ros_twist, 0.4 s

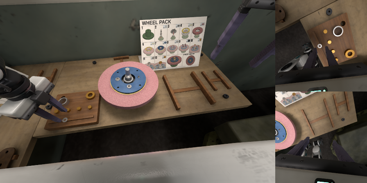R 369 -319 302, 0 0 -100, -45 -89 0, 96. L 337 303 88, 0 0 -100, 98 -21 1, 34. Base. Head -5 54. Camera 142 -6 482, 58 -6 -81, -9 -100 0

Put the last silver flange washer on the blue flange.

right_twist: {linear: {x: 0.000, y: 0.000, z: 0.000}, angular: {x: 0.00, y: 0.00, z: 0.00}}
right_gripper: {position: 0.096}
left_twist: {linear: {x: -0.007, y: 0.015, z: -0.019}, angular: {x: 0.00, y: 0.00, z: 0.00}}
left_gripper: {position: 0.034}
cmd_vel: {linear: {x: 0.000, y: 0.000}, angular: {z: 0.000}}
head: {pan: 0.00, tilt: 0.00}
